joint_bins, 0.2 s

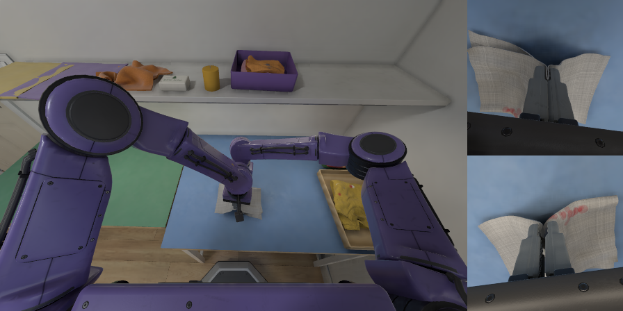R joints 97 19 67 93 -59 -82 -77, 476 -27 62, -2 0 -100, -14 -99 0, 9. L joints 131 -9 41 110 -39 -40 80, 373 -13 62, 2 0 -100, 14 99 0, 4. Torso joints 709. Base. Head 0 50. Camera 126 0 661, 64 0 -77, 0 -100 0

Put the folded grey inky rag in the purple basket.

138 135 131 140 138 123 139 15 140 136 137 138 133 118 128 15 128 128 128 128 128 128
